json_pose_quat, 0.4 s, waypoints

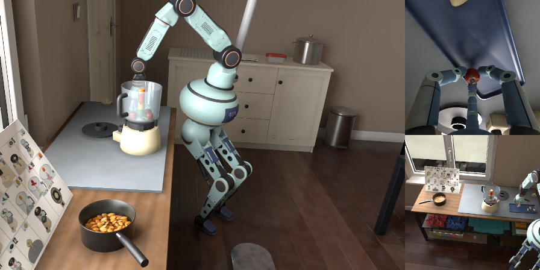R -281 -405 45, 0 -1 -100, 93 -36 0, 24, tips 0 -21 145, 17 10 146, -18 10 146. Base. Camera 931 -1665 694, -50 77 -39, 82 57 9
{"arm": {"position": [-0.281, -0.405, 0.045], "rotation": [0.004, 0.824, 0.566, -0.005], "gripper": 0.024, "thumb": [0.000, -0.021, 0.145], "index": [0.017, 0.010, 0.146], "middle": [-0.018, 0.010, 0.146]}, "base": [0.000, 0.000, 0.000]}

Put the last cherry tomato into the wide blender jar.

{"arm": {"position": [-0.242, -0.434, 0.188], "rotation": [0.001, 0.817, 0.573, 0.058], "gripper": 0.010, "thumb": [0.000, -0.016, 0.143], "index": [0.011, 0.007, 0.143], "middle": [-0.010, 0.006, 0.142]}}
